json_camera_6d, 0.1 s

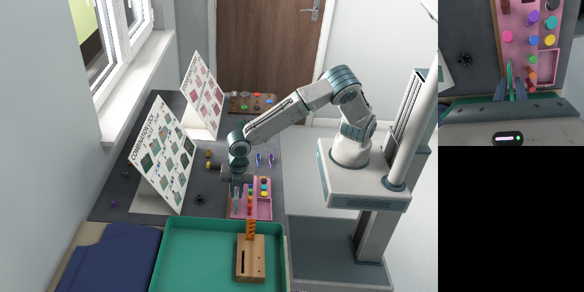R 62 170 1267, 0 79 61, 100 6 -7, 17. Base. Camera 1005, 0 -79 -61
{"arm": {"position": [0.062, 0.170, 1.267], "rotation": [0.091, -0.607, 0.790, 0.996, 0.058, -0.070], "gripper": 0.017}, "base": [0.000, 0.000, 0.000]}

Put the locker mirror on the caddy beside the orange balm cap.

{"arm": {"position": [0.062, 0.170, 1.267], "rotation": [0.090, -0.605, 0.791, 0.996, 0.059, -0.068], "gripper": 0.023}, "base": [0.000, 0.000, 0.000]}
